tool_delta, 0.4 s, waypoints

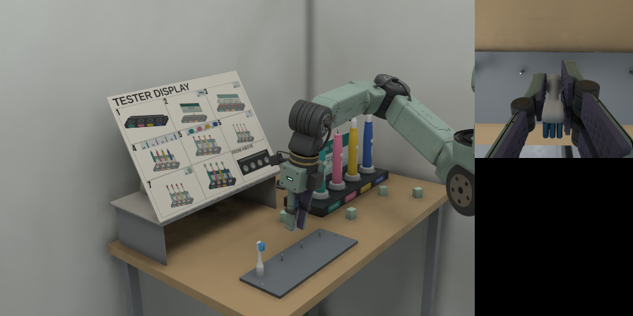R 105 502 1050, -14 98 11, 68 1 74, 14. Base. Camera 1442, -1 31 95, 100 4 0

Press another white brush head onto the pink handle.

R520639439499500500486
